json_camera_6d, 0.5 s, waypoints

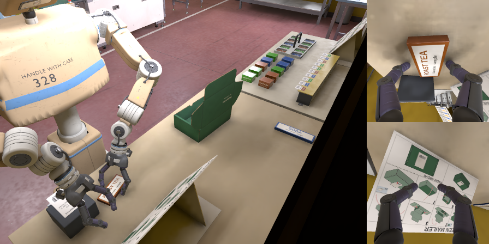R -217 269 734, 56 74 37, 21 -55 81, 42, tips 0 -30 146, 0 29 147. L -272 252 975, -20 96 21, 91 26 -31, 77, tips 0 47 146, 0 -46 146. Base. Camera 831, -1 -77 -64
{"right": {"position": [-0.217, 0.269, 0.734], "rotation": [-0.804, 0.375, 0.462, 0.206, -0.553, 0.807], "gripper": 0.042, "thumb": [0.000, -0.030, 0.146], "index": [0.000, 0.029, 0.147]}, "left": {"position": [-0.272, 0.252, 0.975], "rotation": [0.354, -0.127, 0.927, 0.914, 0.259, -0.313], "gripper": 0.077, "thumb": [0.000, 0.047, 0.146], "index": [0.000, -0.046, 0.146]}, "base": [0.000, 0.000, 0.000]}

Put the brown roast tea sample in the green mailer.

{"right": {"position": [-0.217, 0.269, 0.734], "rotation": [-0.804, 0.375, 0.462, 0.206, -0.554, 0.807], "gripper": 0.042, "thumb": [0.000, -0.030, 0.146], "index": [0.000, 0.029, 0.147]}, "left": {"position": [-0.271, 0.252, 0.976], "rotation": [0.354, -0.127, 0.926, 0.914, 0.256, -0.314], "gripper": 0.042, "thumb": [0.000, 0.027, 0.146], "index": [0.000, -0.028, 0.146]}, "base": [0.000, 0.000, 0.000]}
